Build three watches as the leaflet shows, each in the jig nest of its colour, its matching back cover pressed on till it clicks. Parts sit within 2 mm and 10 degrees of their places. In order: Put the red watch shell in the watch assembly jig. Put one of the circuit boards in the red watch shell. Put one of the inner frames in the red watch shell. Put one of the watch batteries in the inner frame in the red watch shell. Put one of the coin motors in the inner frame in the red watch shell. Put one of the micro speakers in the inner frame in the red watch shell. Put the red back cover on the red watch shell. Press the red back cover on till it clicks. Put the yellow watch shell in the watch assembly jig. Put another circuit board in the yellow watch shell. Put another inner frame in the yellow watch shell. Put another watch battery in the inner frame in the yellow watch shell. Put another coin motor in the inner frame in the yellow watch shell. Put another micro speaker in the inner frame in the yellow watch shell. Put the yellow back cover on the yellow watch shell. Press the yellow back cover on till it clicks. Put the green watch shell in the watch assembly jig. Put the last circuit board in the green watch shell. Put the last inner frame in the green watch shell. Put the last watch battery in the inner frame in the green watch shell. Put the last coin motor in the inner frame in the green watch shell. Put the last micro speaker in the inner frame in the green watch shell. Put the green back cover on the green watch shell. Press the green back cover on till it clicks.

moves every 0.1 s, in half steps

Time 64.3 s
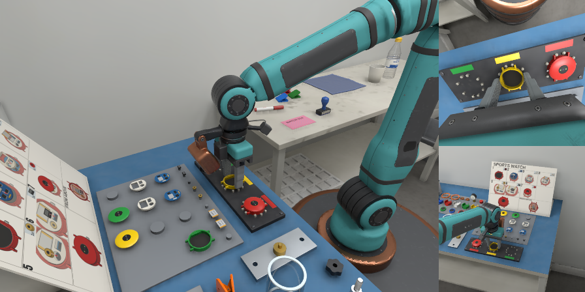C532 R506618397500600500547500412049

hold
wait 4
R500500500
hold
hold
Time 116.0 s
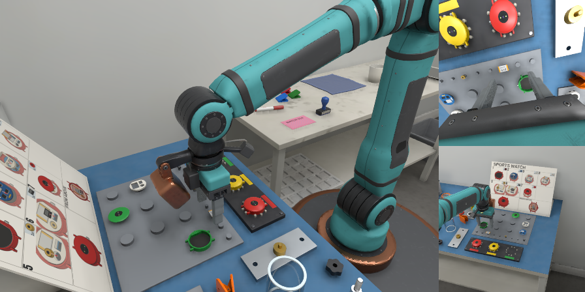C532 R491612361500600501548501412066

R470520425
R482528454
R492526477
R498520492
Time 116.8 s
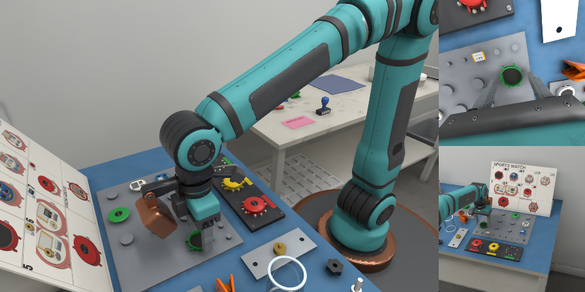C532 R487618351500600500548500412066

hold
R501506503
R501514503
R501516503
R500514500
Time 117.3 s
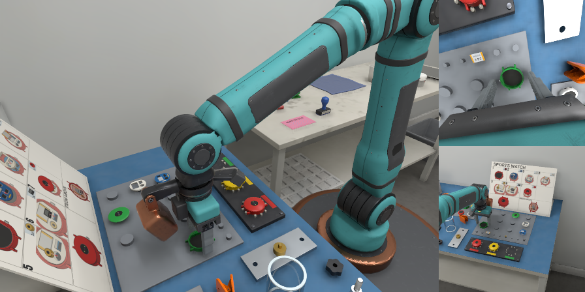C532 R487620351500600500548500412066

hold
hold
hold
hold
R502498501499500502480
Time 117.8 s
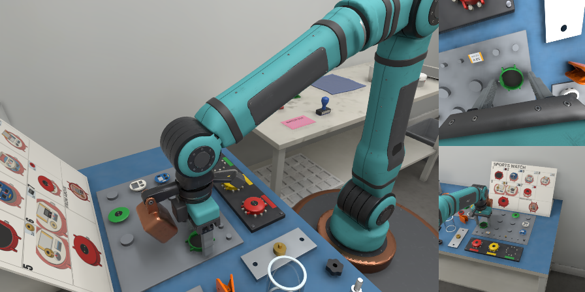C532 R487621351500600500548500412066

hold
hold
R502500501500500500500
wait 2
R502488501
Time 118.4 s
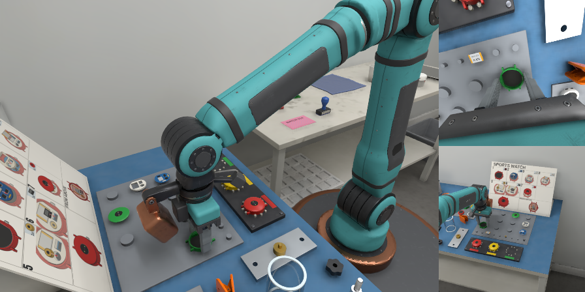C532 R487621351500600500548500412049

R501476503
R502454513
R504438530
R509438564
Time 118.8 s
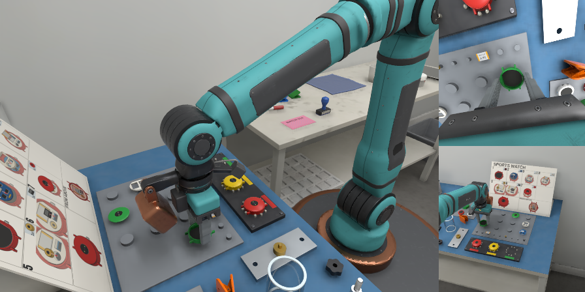C532 R487614353500600500548500412049

R512452600
R514472626
R516486638
R517494641
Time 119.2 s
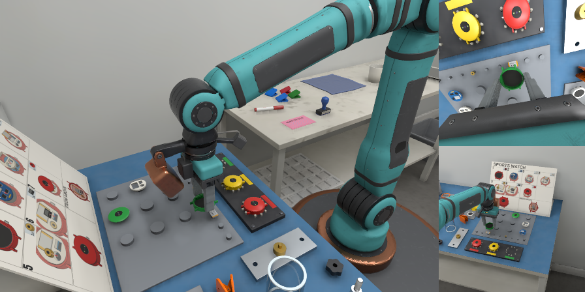C532 R489610372500600500548500412049

R518496644
R518498644
R518498644
R518498644502502501500
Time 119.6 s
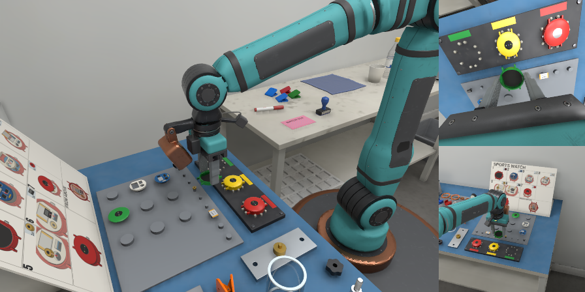C532 R491610394500600499548499412049

R516500643
R516508634
R514518618
R513530586
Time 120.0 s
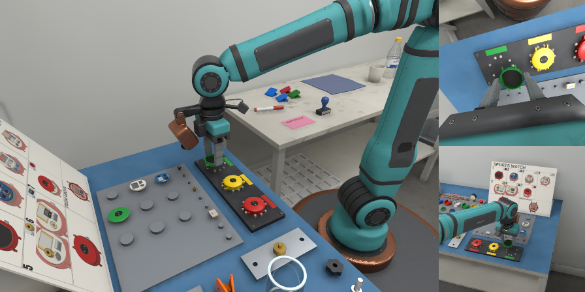C532 R493611414500600499547500412049

R508538554
R504538527
R502532510
R501522503
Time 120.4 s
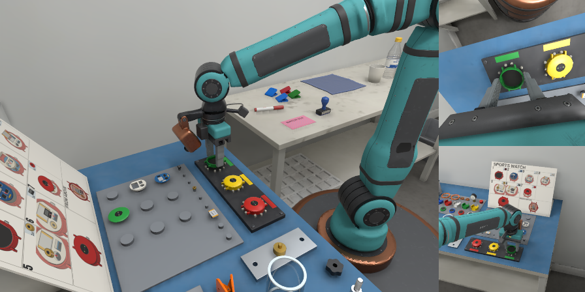C532 R494617419500600500547500412049

R502514501
R502508501
R503506499
hold
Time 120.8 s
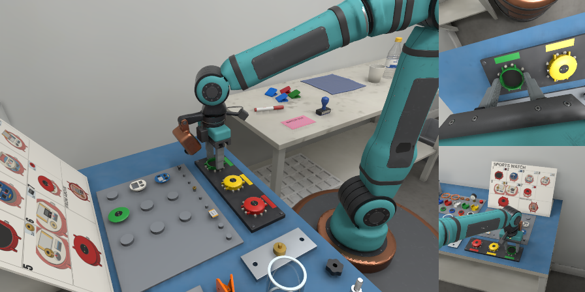C532 R494619419500600500547500412049

hold
hold
hold
R502498501500500500512
hold
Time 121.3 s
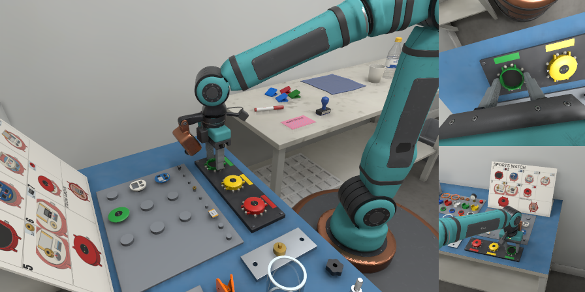C532 R494619419500600500547500412059

hold
hold
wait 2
R500488500500500500495
R496476498
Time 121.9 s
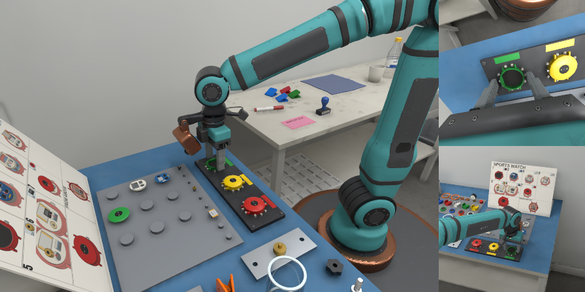C532 R494619419500600500547500412056

R478462491
R454456480
R419462469
R393476459
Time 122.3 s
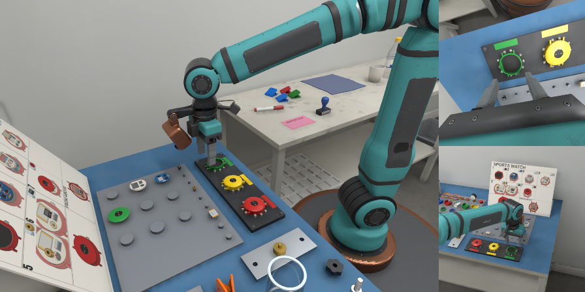C532 R486613416500600500547500412056

R376488452500498500500
R371498449
R377508450
R389518456
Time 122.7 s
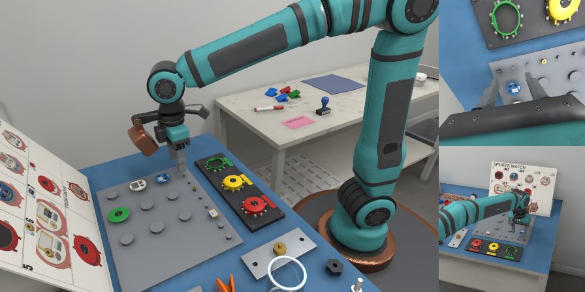C532 R466613408500600500548500412056

R420530468
R451538481
R478536490
R493528496
